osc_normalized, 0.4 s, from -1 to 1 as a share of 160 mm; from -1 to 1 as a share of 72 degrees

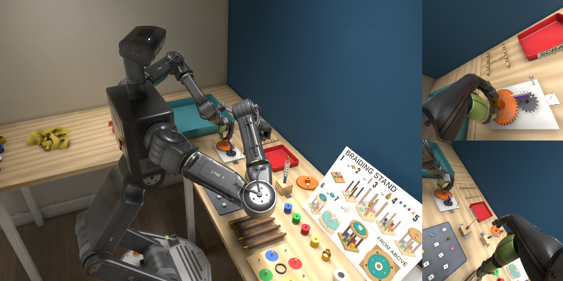R 386 -177 279, 1 0 -100, 90 44 1, 96, tips 15 -12 123, 23 106 124, 6 106 125, -10 40 66, -21 39 60. L 457 182 67, -1 -1 -100, -96 -28 2, 17, tips 13 -28 124, 24 -60 125, 6 -60 124, -10 -40 61, -21 -40 55. Base. Camera -183 -1013 983, 35 75 -57, 90 -43 -1

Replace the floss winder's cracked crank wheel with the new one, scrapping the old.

[0.003, -0.005, -0.002, 0.000, 0.000, 0.000, -1.00, 0.000, 0.000, 0.000, 0.000, 0.000, 0.000, 0.000, 0.000, 0.000, 0.000, 0.000, 0.000, 0.000, 0.000, 0.000, -0.001, 0.000, 0.001, 0.006, 0.007, 0.705, 0.96, -0.001, -0.011, -0.005, 0.004, -0.008, 0.005, 0.000, 0.000, 0.000, 0.001, -0.005, -0.017, -0.002, -0.007, -0.012, 0.000, 0.000, 0.000]
